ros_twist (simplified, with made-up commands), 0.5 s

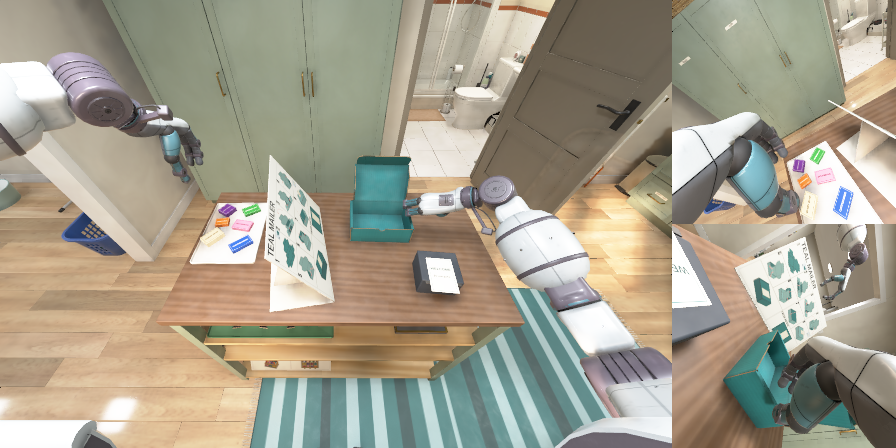R 717 -281 957, 58 19 -79, -6 98 19, 28, tips 21 35 153, 30 83 155, 6 83 155. L 655 388 1181, -1 -1 -100, -100 -6 1, 58, tips 21 -19 153, 30 -97 154, 6 -97 155. Base. Head 0 47. Camera 108 0 1547, 68 0 -73, 0 -100 0

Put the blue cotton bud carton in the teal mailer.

right_twist: {linear: {x: 0.004, y: -0.040, z: -0.006}, angular: {x: 0.47, y: 0.40, z: -0.25}}
right_gripper: {position: 0.041}
right_thumb: {thumb_x: 0.001, thumb_y: -0.014, thumb_z: 0.000}
right_index: {index_x: 0.000, index_y: 0.013, index_z: 0.000}
right_middle: {middle_x: 0.000, middle_y: 0.012, middle_z: -0.001}
left_twist: {linear: {x: -0.011, y: -0.007, z: -0.193}, angular: {x: 0.00, y: -0.01, z: 0.58}}
left_gripper: {position: 0.051}
left_thumb: {thumb_x: 0.000, thumb_y: -0.007, thumb_z: 0.000}
left_index: {index_x: 0.000, index_y: 0.006, index_z: 0.000}
left_middle: {middle_x: 0.000, middle_y: 0.005, middle_z: 0.000}
cmd_vel: {linear: {x: 0.000, y: 0.000}, angular: {z: 0.000}}
head: {pan: 0.00, tilt: 0.00}
